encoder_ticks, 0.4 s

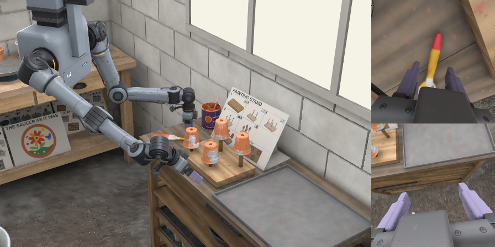R joints 57 1 48 46 -43 -88 -43, 734 -298 1177, 38 52 -76, 80 -59 0, 94. L joints 10 5 26 78 -4 -89 -13, 453 442 916, 1 0 -100, 16 -99 0, 50. Torso joints 725. Base. Camera 1303 -1848 2300, -31 82 -48, 94 35 -1
2698,2054,2600,2567,1559,1048,1553,94,2160,2103,2340,2939,2001,1036,1904,50,725,0,0,2048

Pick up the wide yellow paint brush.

2698,2055,2599,2566,1559,1048,1553,94,2164,2106,2337,2925,2002,1042,1905,50,725,0,0,2048
